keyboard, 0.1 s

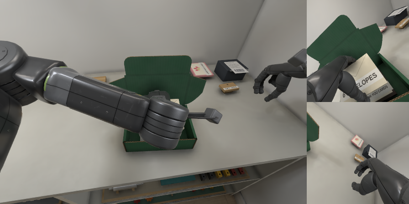R 372 303 340, 0 100 -5, -10 5 99, 25, tips 15 27 124, 24 67 125, 6 66 126, -10 40 66, -21 39 60. L 25 348 288, -1 97 25, 4 25 -97, 96, tips 15 17 121, 21 -108 122, 4 -105 125, -13 -105 122, -28 -102 103. Base. Head 0 36. Camera 1274, 0 71 71, 100 0 0

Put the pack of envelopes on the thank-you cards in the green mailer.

L> f8 k1 x3
